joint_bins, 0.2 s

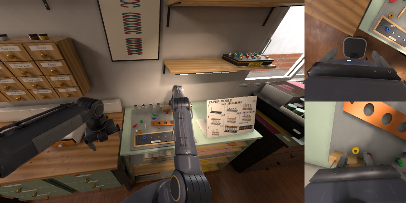R joints 24 62 -30 35 10 74 139, 566 -562 62, -1 0 -100, -5 100 0, 45. L joints -39 23 -1 97 -16 74 44, 377 20 276, 0 0 -100, 0 -100 0, 110. Torso joints 534. Base. Camera 48 -43 739, 68 -37 -63, -48 -88 0

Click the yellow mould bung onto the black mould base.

129 132 128 128 129 123 129 104 128 128 128 128 128 128 128 255 128 128 128 128
